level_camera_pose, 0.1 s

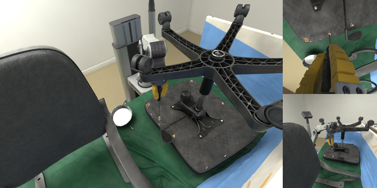R 42 536 472, 2 99 -12, 50 -11 -86, 16. Camera 1549, -6 74 67, 100 9 0
R510634368502599488550489414016

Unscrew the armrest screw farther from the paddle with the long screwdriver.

R510634368502599489505489401004
